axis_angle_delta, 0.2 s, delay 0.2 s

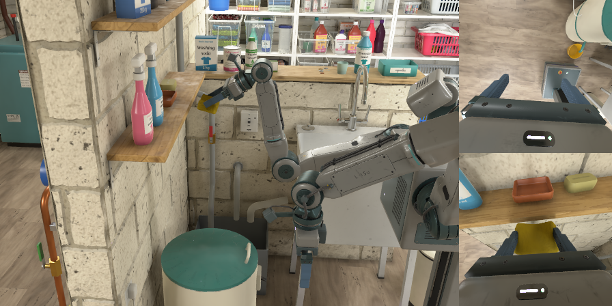R 743 -227 1235, 85 -3 -52, -3 -100 0, 73. L 451 379 1028, 0 0 -100, 0 -100 0, 110. Camera 564 1270 1732, 7 -90 -42, -100 -8 1

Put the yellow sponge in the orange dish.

right position: 5.8 0.1 8.5; rotation: 0.04 1.00 -0.06 3.9; gripper: 7.2
left position: 0.0 0.0 0.0; rotation: 0.36 -0.93 0.04 0.1
